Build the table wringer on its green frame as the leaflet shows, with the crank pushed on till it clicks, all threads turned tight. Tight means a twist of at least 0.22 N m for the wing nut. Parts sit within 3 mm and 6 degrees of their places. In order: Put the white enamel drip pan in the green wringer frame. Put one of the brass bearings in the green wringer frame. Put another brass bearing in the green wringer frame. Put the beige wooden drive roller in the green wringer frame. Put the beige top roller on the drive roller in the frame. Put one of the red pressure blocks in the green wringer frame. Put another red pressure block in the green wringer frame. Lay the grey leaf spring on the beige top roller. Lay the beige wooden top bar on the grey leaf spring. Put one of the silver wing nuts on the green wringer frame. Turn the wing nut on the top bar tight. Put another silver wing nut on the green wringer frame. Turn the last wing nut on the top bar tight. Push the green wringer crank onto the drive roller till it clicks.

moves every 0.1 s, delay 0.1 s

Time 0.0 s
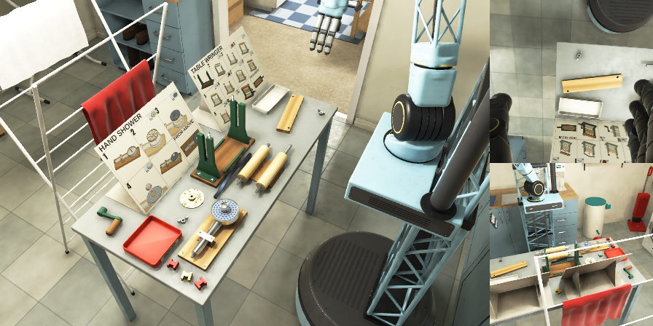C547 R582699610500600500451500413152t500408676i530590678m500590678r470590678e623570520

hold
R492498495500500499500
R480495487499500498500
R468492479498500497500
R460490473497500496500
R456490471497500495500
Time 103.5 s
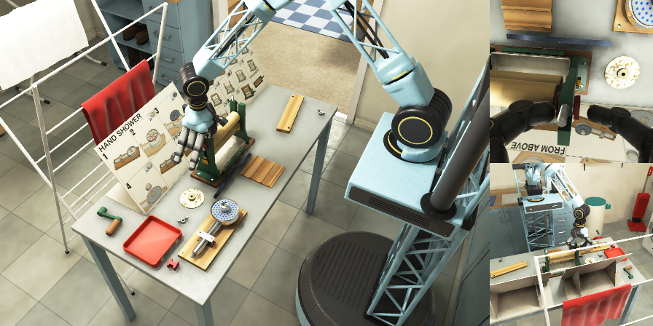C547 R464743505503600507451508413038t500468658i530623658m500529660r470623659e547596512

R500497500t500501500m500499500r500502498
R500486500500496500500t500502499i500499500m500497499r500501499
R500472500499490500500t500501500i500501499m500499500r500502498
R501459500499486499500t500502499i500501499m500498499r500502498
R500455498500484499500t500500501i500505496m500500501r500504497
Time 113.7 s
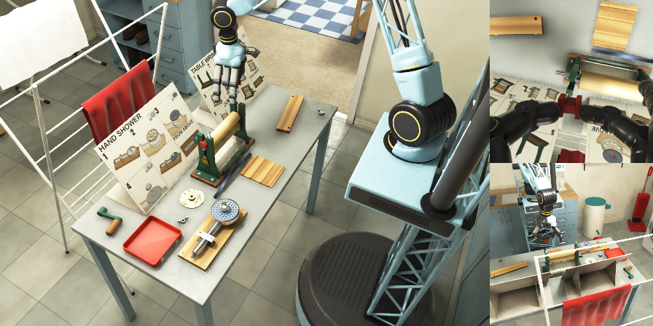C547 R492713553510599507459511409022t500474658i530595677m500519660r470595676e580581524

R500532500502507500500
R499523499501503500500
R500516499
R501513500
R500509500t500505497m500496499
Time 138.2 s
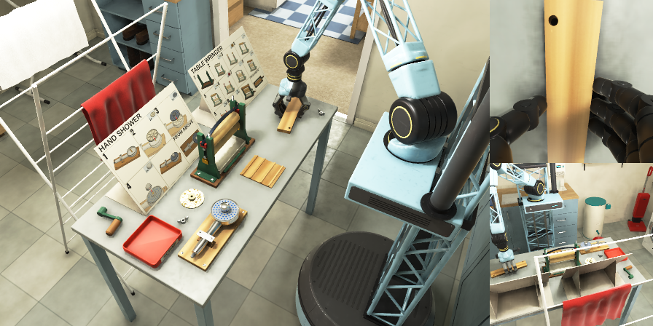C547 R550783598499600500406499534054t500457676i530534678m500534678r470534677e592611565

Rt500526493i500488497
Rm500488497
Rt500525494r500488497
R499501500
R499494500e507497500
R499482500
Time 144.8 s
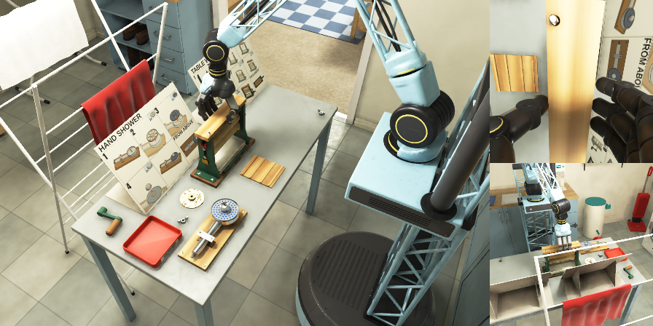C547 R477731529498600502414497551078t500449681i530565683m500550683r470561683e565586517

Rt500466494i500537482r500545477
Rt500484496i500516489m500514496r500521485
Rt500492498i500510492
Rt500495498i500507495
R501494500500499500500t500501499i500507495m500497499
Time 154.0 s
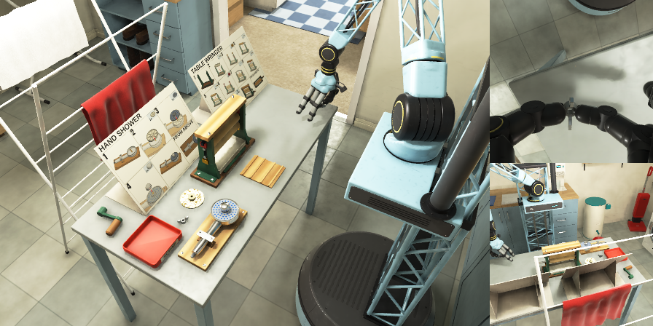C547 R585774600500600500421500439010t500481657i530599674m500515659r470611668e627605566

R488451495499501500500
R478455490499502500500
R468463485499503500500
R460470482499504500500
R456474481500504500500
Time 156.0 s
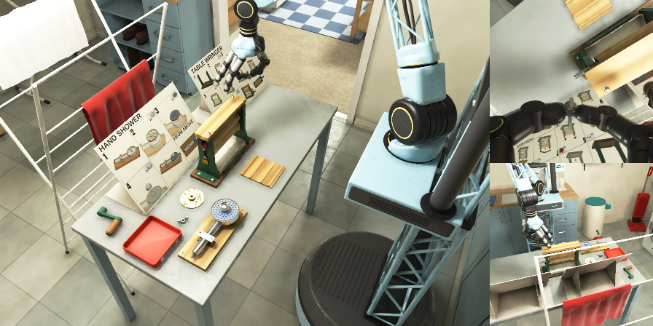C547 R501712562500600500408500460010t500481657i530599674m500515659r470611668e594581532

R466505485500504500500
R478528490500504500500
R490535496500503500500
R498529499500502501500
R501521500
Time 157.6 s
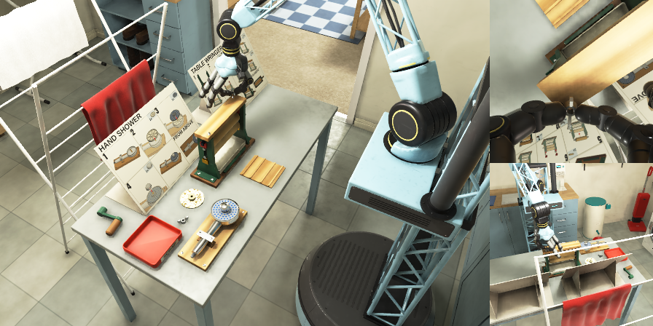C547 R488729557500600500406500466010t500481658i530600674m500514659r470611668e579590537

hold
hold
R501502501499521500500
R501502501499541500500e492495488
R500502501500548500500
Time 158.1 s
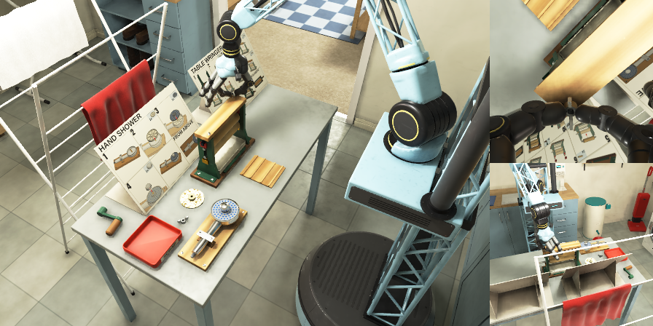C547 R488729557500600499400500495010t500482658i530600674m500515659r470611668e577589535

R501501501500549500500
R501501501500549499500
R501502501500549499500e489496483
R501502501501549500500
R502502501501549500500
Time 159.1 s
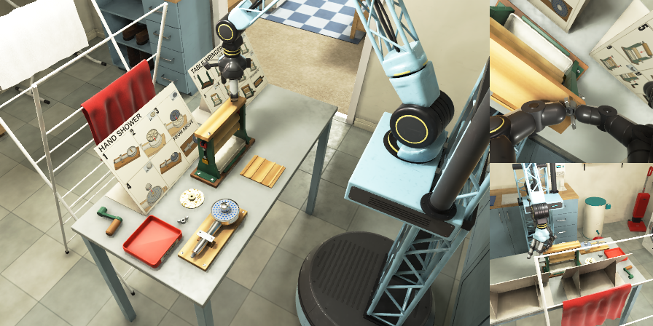C547 R489730557499600500492500600010t500481658i530600674m500515659r470611668e567585517

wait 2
Rm500496498
Rt500501500m500499500
Rt500499500m500501500
hold
Rt500499500m500501500
Rt500499500m500501500
Rt500496500m500504500
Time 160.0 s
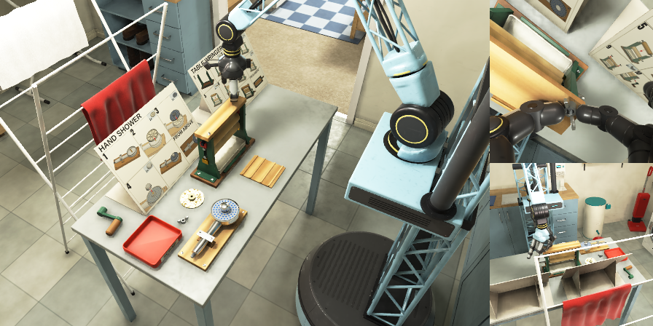C547 R489730557499600500492500600013t500480658i530600674m500516659r470611668e566585517

R501500500t500492500i500508496m500508500r500504497
Rt500491500i500516490r500507494
Rt500496500i500519488m500505501r500510492
Ri500516489
Rt500501500r500509493
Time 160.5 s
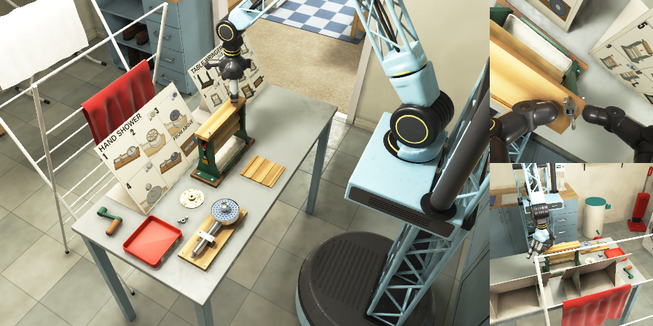C547 R489730557499600500492500600028t500472658i530618662m500524660r470617664e566585517

R500499500500499500500i500506495m500501500r500508493
R500494500500498500500t500497500m500505500r500505496
R501489500500496500500t500493500m500508500r500503497e507496501
R503491499500493500500t500490501m500510501e508497503
R504496500500490500500t500489506m500511506r500502498
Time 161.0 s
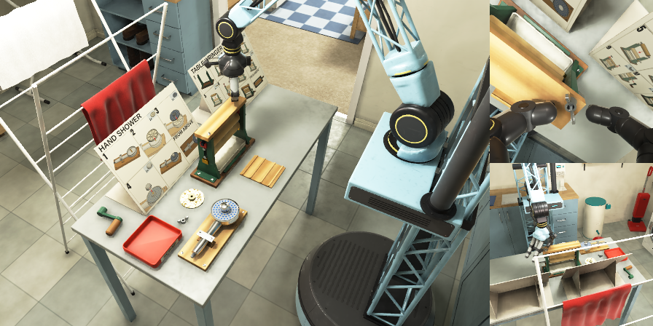C547 R489727557499600500488500599037t500469658i530624657m500529660r470623659e568584517

R503499499500487500500t500488511m500512511
R504499499500486500500t500489515m500512515r500504496
R505498499500487500500t500492513m500506511
R504498499500487500500m500504507
R504498499499486500500r500504496
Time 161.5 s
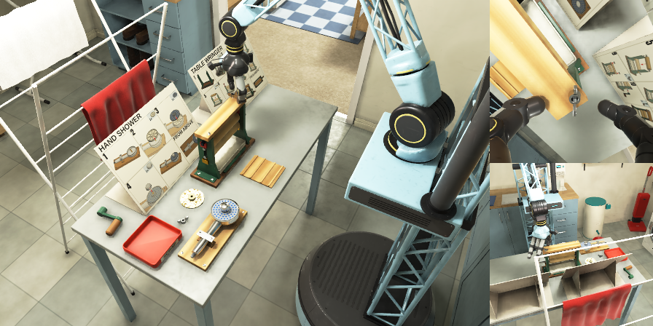C547 R491726556499600501464499593070t500453674i530624657m500546676r470622659e571583519

R504499499499486499500
R505499500500487500500t500501499
R504499499500487500500t500500499
R505498499500487500500
R505498499500487500500
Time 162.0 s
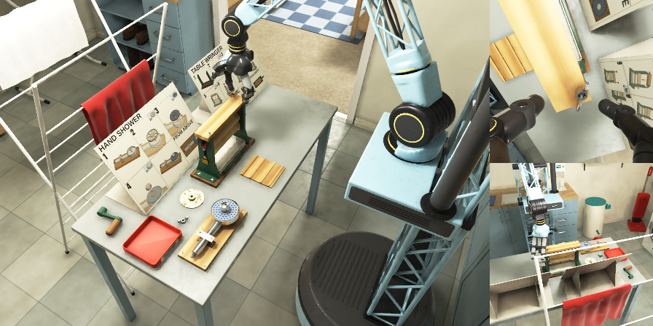C547 R493725556500600500441500581072t500452676i530624657m500547678r470622660e575582521

R507499499500488500500
R509499498500489500500
R509499498500491500500
R508500498500494500500
R504500499500497500500
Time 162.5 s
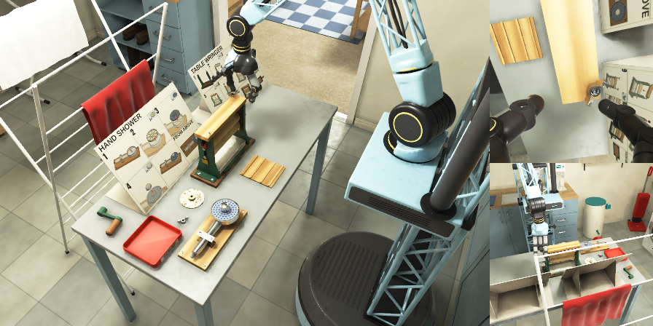C547 R498725555499600500426499567072t500452676i530624657m500547678r470622659e578580521

R501500500
hold
hold
R508500494
R515500487
R513500481
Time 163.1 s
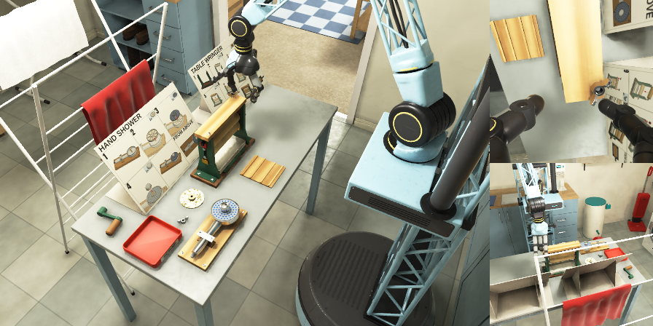C547 R500725553500600500425500566072t500452676i530624657m500547678r470622659e581578519

R505500478m500497500
R494500479
R486500483m500495499
R480500491m500495499
R477501499e488509509
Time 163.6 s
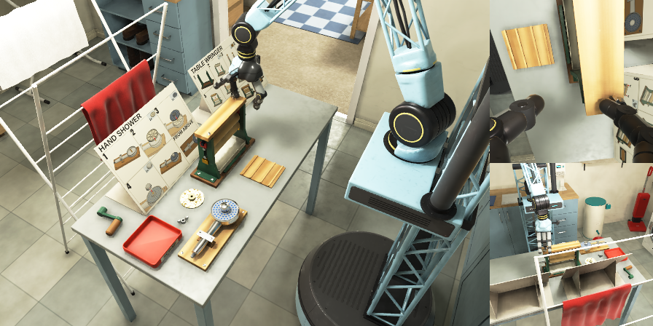C547 R500725545499600501425499567071t500452676i530624657m500546678r470622659e580577515

R480501509
R485501518499499500500m500504501
R495500522m500505501
R504501522m500506501
R514500517m500505500
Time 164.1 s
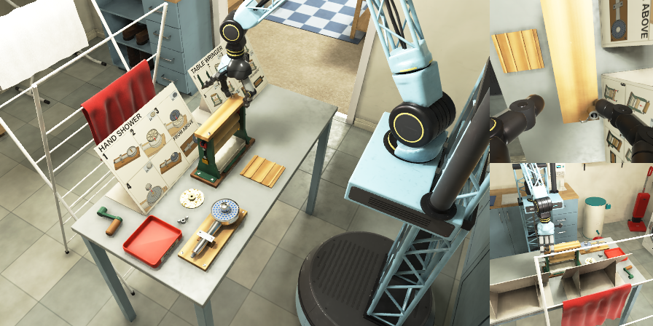C547 R492725550500600500424500566068t500452676i530624657m500543678r470622659e576582522

R520500511m500505500
R522500501
R520500491
R514500483m500497500
R506499479m500494500
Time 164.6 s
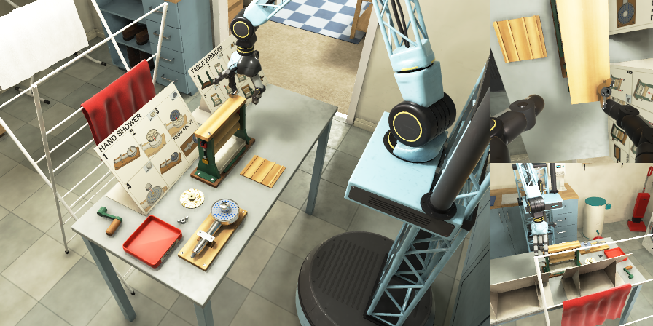C547 R501726552499600500425500566077t500452676i530624657m500552678r470622659e581579520

R496500479m500493500
R487500482m500492500
R480500489m500493500
R477501497m500495500
R479501508
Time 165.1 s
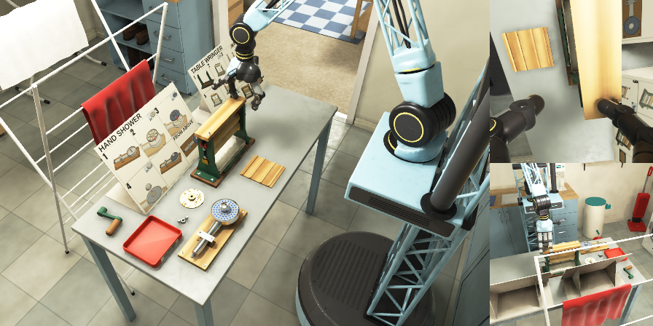C547 R497725544499600500425500566067t500452676i530624657m500542678r470622659e578578517

R484501517m500503500
R493501521m500505500
R502501522m500507500
R512500518m500507500
R520500512
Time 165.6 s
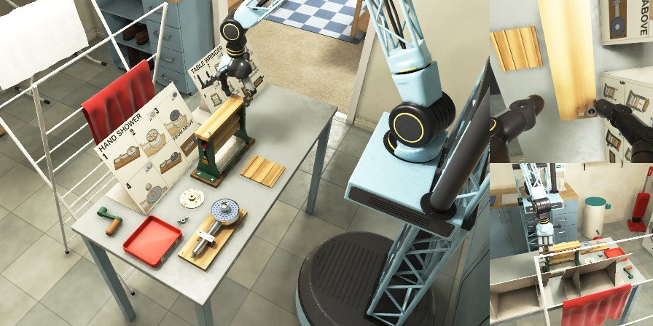C547 R492726551500600500424500566068t500452676i530624657m500543678r470622659e575582521

R523499502m500503500
R521499493e513492495
R514500484m500498500e509493493
R507500480m500495500
R497500479m500493500
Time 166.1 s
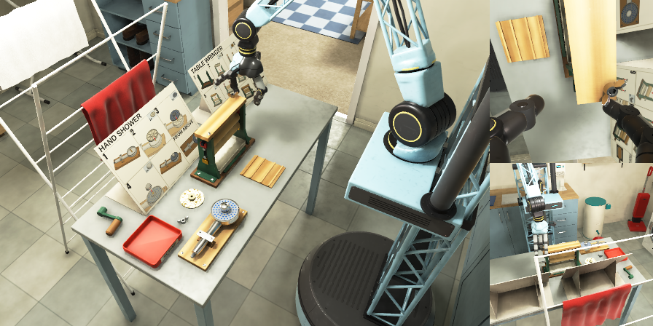C547 R502726551499600500425499566078t500452676i530624657m500553678r470622659e582578520

R489500481m500492500
R481500488m500493500
R477501496m500495500
R478501507
R483501516m500503501
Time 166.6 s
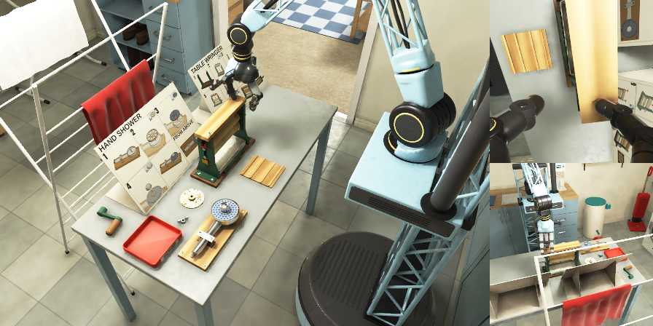C547 R496725544499600500425500566066t500452676i530624657m500541678r470622659e578579517

R492501521m500505501
R502501522m500506501
R511500518m500506500
R519500512m500506500
R522500503
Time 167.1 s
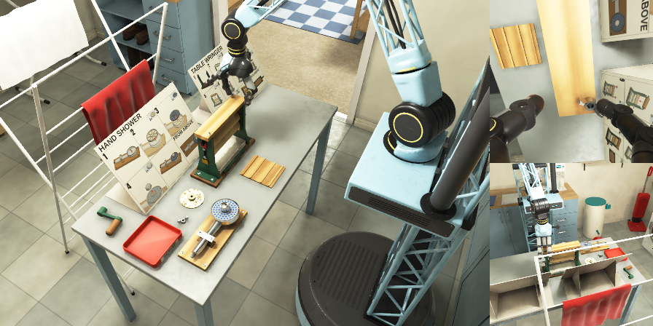C547 R495726553499600500424500565072t500452676i530624657m500547678r470622659e578581522

R521500494
R516500485m500497500
R508500480m500495500
R498500479m500493500
R490500480m500492499
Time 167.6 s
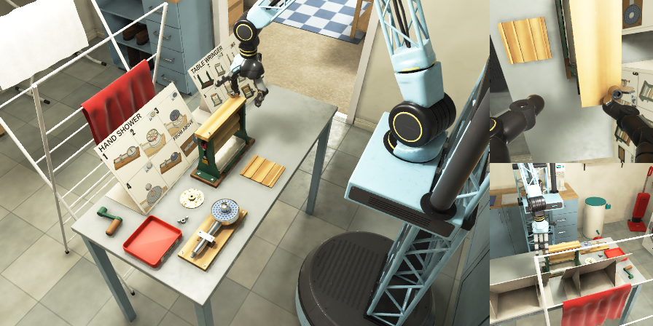C547 R503726549499600500425499566078t500452676i530624657m500553679r470622659e581577518

R481500487m500493499e490505501
R477500495m500495499
R478501506
R482501514m500503501
R491501520m500505501
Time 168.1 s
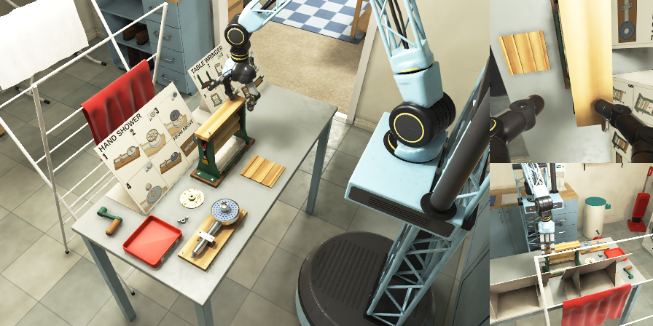C547 R493726545499600500425500566065t500452676i530624657m500540677r470622659e576581519

R500501521t500501497m500503497r500503497
R501500515t500505492m500499491
R499499508t500508487m500503500
R495499507t500510485m500504503r500503497
R492498509t500510489
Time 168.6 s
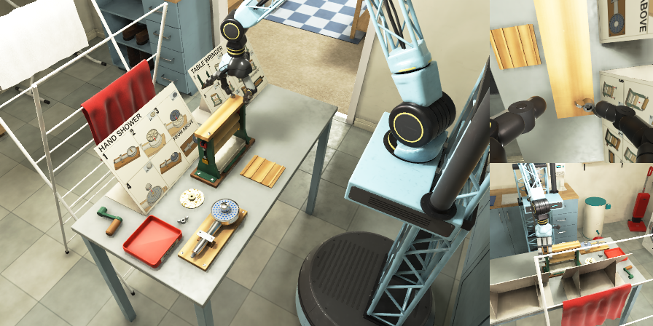C547 R492726553500600500424500566062t500458667i530624657m500544674r470621660e575583523

R491499509t500508493
R492499508
R495499505
Rt500502500
hold
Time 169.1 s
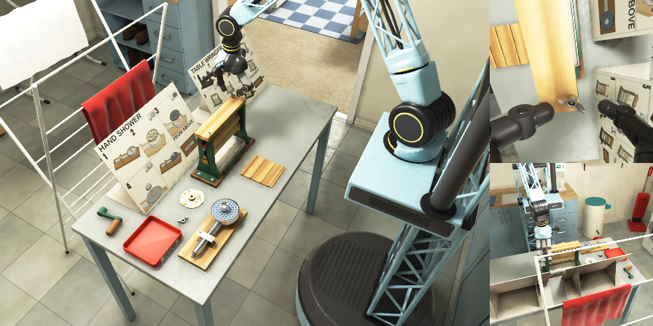C547 R488726557500600500425500566055t500468657i530624657m500546677r470621661e573585524

Rt500502501
hold
hold
R500500500500497500500t500501500
R500500500500494500500t500501500
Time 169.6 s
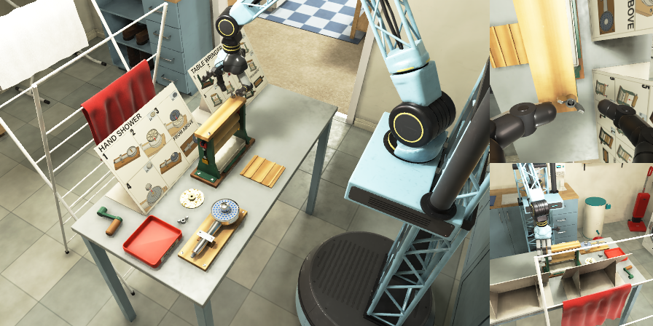C547 R488726557499600500424500564053t500470658i530624657m500546677r470621661e573585525

R500500500500492500500
R500500500500491500500
R501500500500490500500
R501500500500489500500t500490506i500499501m500495500r500503497
R500499500500489500500t500492506i500493506m500492499r500499500
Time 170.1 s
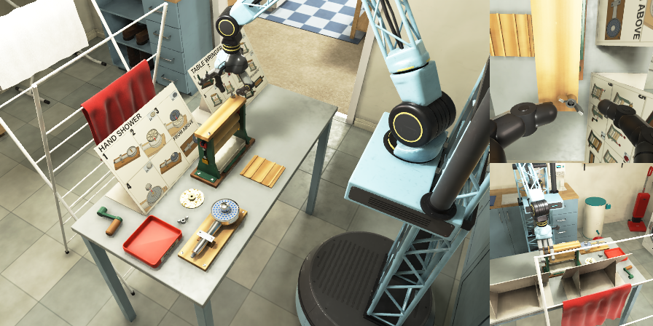C547 R488726557499600500413500550053t500469659i530624657m500546677r470620661e574585526

R499499500500489500500t500493500i500501500m500497495r500504496
R500500500500489500500t500501496m500496490
R500500500500488500500t500506496m500495486
R500500500500488500500t500507497m500492488e504502507
R500500500500489500500m500491493
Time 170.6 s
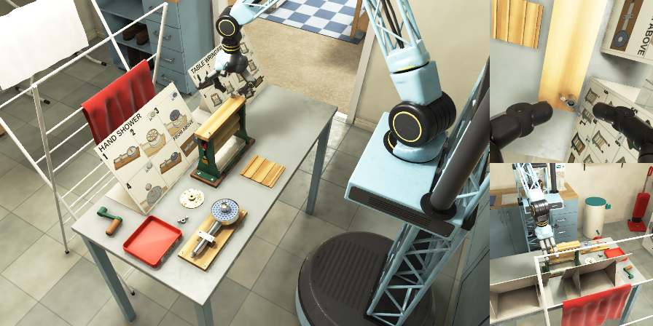C547 R488725557500600500404500529043t500468658i530624657m500535663r470619662e576586529

R500500500500489500500m500490497
R500499500500489500500t500502501m500494499
R500499499500489500500t500502501m500494499
R500500500500489500500t500505501m500495500
R500501500500490500500m500495500
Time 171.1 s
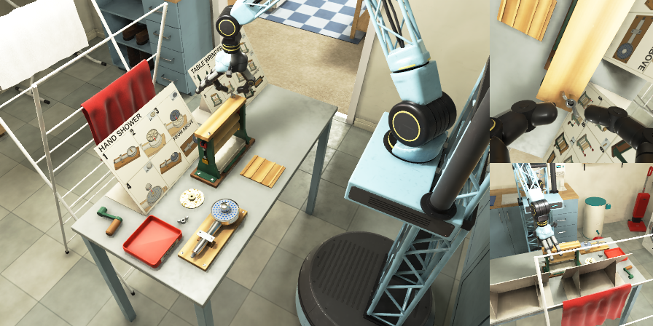C547 R488725556500600500401500510030t500472657i530625657m500525660r470619662e577586531

R500500500500492500500
R500500500500494500500t500498500m500499500
R500500500500495500500t500500499i500497502m500497498r500504496
Rt500499500i500500501m500499500r500505495
hold
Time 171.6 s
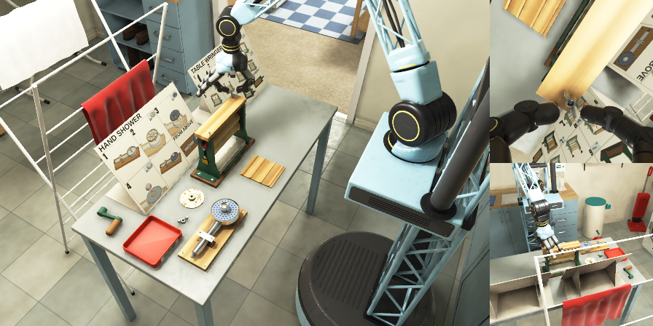C547 R488725557500600500400500497022t500474657i530623658m500520659r470619662e578587532

Rt500502500i500499502m500497500r500504496
Rt500502500i500501500m500499500r500506495
Rt500501500
Rt500503499i500499501m500498499r500504496
Rt500502500i500501499m500500501r500503497
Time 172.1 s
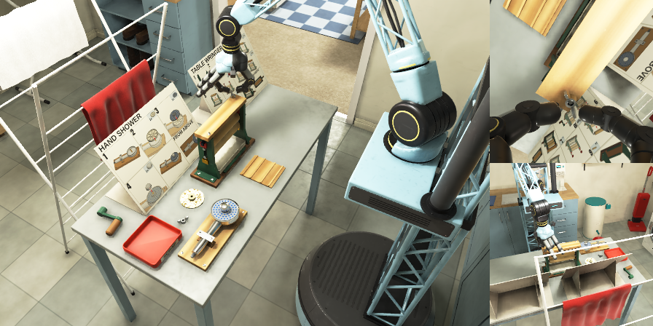C547 R488725557500600500400500497020t500475658i530624658m500519660r470623659e578587532

R500505500t500501500i500501499m500499500
R500514500t500502499i500499500m500497499r500498501
R500515500500512500500t500502500i500502498m500501500r500501499
R500507500500531500500
R501500499500543500500t500501501i500503497m500502501e491495485
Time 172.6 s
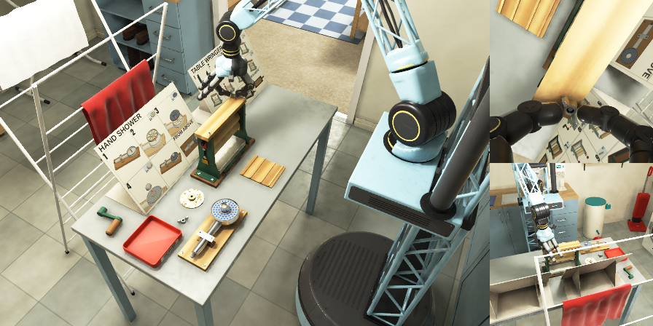C547 R488730557500600500402500519016t500478657i530621660m500518659r470624657e574588531

R500499499501546500500i500505496
R500500501501546500500
R500500500500546500500
R500500500500547500500i500503497
R500500500500547500500e491498485
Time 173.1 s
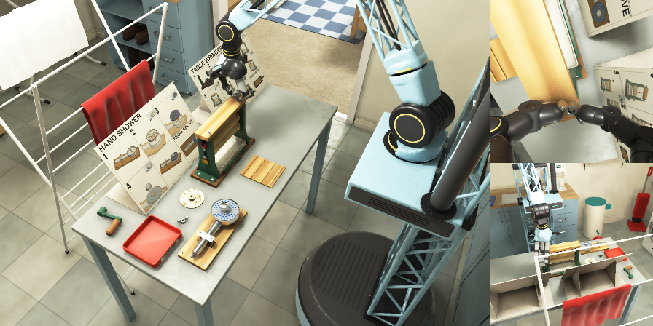C547 R488730557500600500453500588018t500478658i530624658m500519660r470624657e568586521

R500500500500546500500t500501500
R500500500500546500500i500503497
R500500500501546500500
R500500500501546499500t500502499
R501500500500547499500
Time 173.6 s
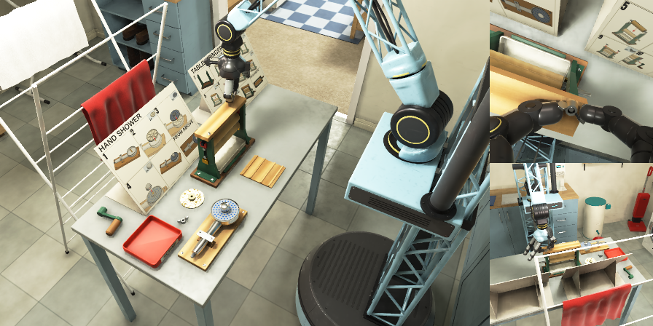C547 R488730557499600500530500595019t500478658i530622659m500520661r470624657e564585514

R501500500500547500500e491500486
R500500500500535500500
R501500501500516500500t500503499m500497499
Rm500496499
hold
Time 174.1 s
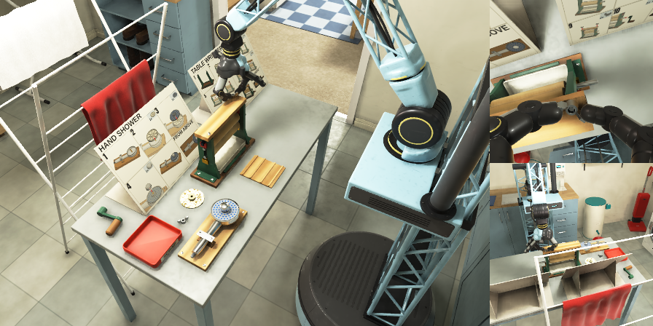C547 R488730556500600500576500565020t500477659i530622659m500521661r470625657e560585508

Rt500504498m500496498
R500500500500499500500m500496498
R500499500500495500500t500505498m500495498
R500494500500490500500t500505498
R500485501500486500500t500504498m500496498
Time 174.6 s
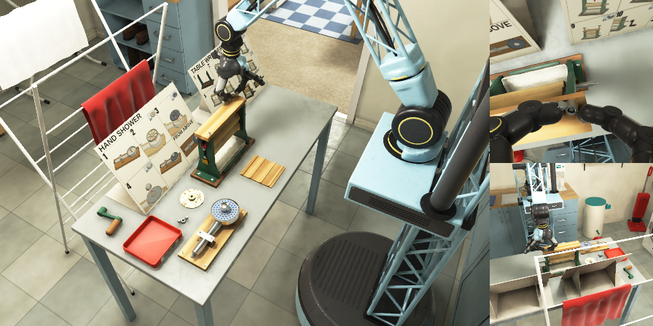C547 R488730556500600500571500570019t500478659i530622659m500520661r470625657e561584508

R500470499500484500500t500502497m500497497
R499458497500483500500m500499498
R494468485500483500500t500498499m500502500
R487487469501483500500t500497501m500503501
R482503457501483500500
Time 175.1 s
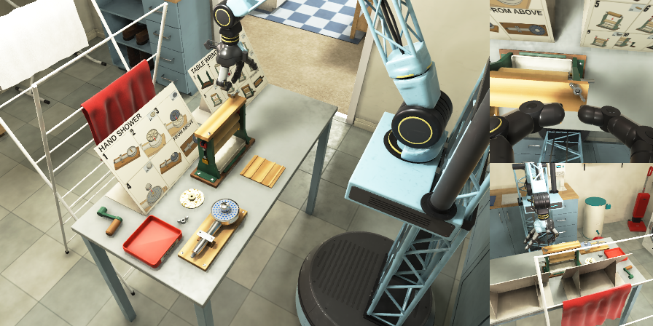C547 R486715550499600501543499590017t500479657i530622659m500519659r470625657e568578504

R480509452501483500500m500502501
R481510452501483501500e492501490
R481510451500483501500
R481510452501484500500
R480511451501484500500
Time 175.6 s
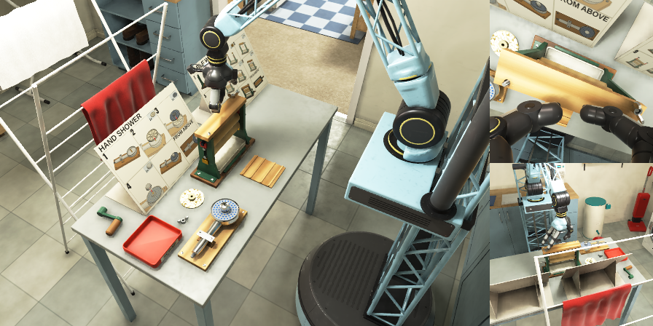C547 R475720524498600503512497599020t500477657i530622659m500521660r470625657e563579497

R480510451501483501500
R481510452501483501500
R481510452501484500500
R480511451501484500500
R480510452501483501500e484509490
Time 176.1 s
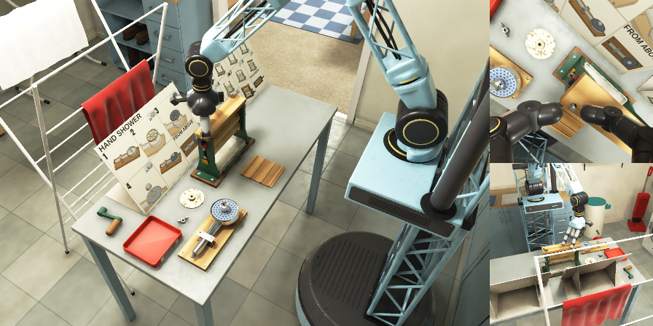C547 R464726497497600504480495598020t500477658i530622659m500521660r470625657e554583489

R481510452501483501500
R481512453501484500500
R481516453501484500500
R482521455501485500500
R483526458501485500500
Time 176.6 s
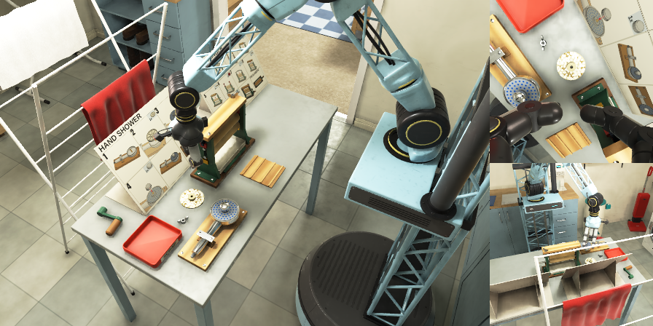C547 R454733474496600506454493588020t500477658i530622659m500521660r470625657e546588483

R485532462501487501500
R487538467501489501500
R490543473500491501500
R492547480500493501500e474530491
R495549487500495500500e475531493
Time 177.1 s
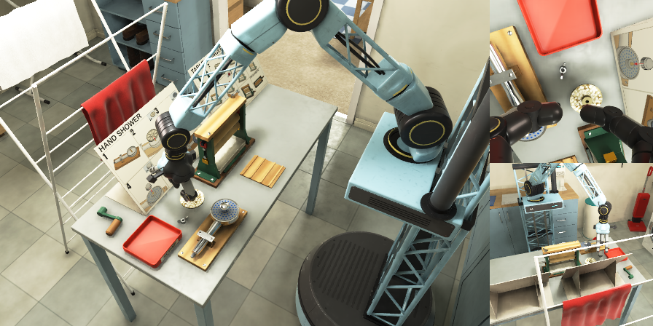C547 R447753456495600506436492576020t500477658i530622659m500521660r470625657e531601475

R497550492500497501500e477531492
R499543496
R500532499500500501500
R500519501
R500509501
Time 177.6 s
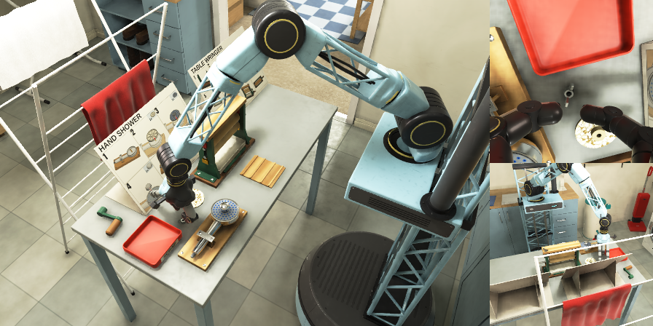C547 R446776452495600506433492573020t500477658i530622659m500521660r470625657e519618471

R500503501
hold
hold
hold
hold
R501508500
